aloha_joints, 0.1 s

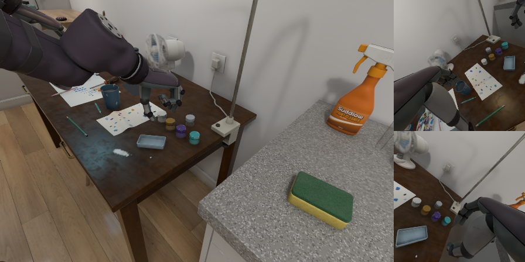R joints -19 42 -15 91 -69 13 66, 789 -146 181, 15 0 -99, 99 0 15, 49, tips 15 10 140, 23 73 140, 6 74 140, -9 32 70, -22 31 62. L joints -13 18 -3 109 -53 27 46, 653 196 245, 0 0 -100, -100 0 0, 114, tips 15 24 137, 21 -109 141, 4 -109 141, -13 -110 136, -28 -111 118. Torso joints 457. Camera 512 -528 485, 59 53 -61, 71 -70 7
[-0.226, 0.319, -0.050, 1.894, -0.919, 0.477, 0.804, 1.00, 0.015, 0.024, 0.137, 0.021, -0.109, 0.141, 0.004, -0.109, 0.141, -0.013, -0.110, 0.136, -0.028, -0.111, 0.118, -0.334, 0.726, -0.270, 1.580, -1.207, 0.226, 1.161, 0.43, 0.015, 0.010, 0.140, 0.023, 0.073, 0.140, 0.006, 0.074, 0.140, -0.009, 0.032, 0.070, -0.022, 0.031, 0.062, 0.457]

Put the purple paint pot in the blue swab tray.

[-0.225, 0.320, -0.048, 1.893, -0.916, 0.478, 0.801, 1.00, 0.015, 0.024, 0.137, 0.021, -0.109, 0.141, 0.004, -0.109, 0.141, -0.013, -0.110, 0.136, -0.028, -0.111, 0.118, -0.264, 0.934, -0.185, 1.306, -1.178, 0.268, 1.115, 0.46, 0.015, 0.008, 0.140, 0.024, 0.076, 0.141, 0.006, 0.075, 0.140, -0.009, 0.032, 0.070, -0.022, 0.032, 0.063, 0.457]
